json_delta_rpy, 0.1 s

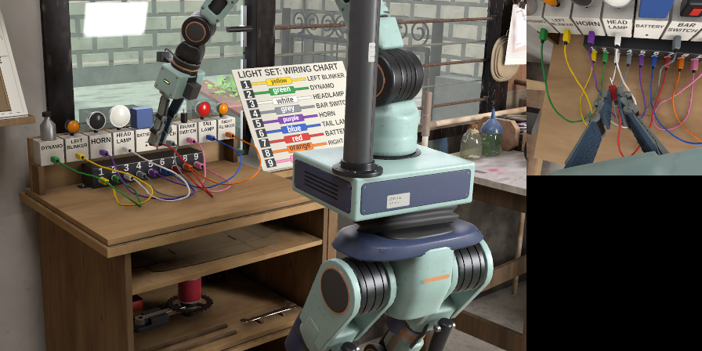R 498 297 155, 36 23 -91, 52 -86 -1, 12. Camera -1146 883 530, 85 -45 -26, -46 -89 1

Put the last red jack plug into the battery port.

{"arm": {"position": {"x": 18.3, "y": -8.8, "z": -1.9}, "rotation": {"roll": -0.2, "pitch": 0.0, "yaw": -5.5}, "grip": 0.00}}
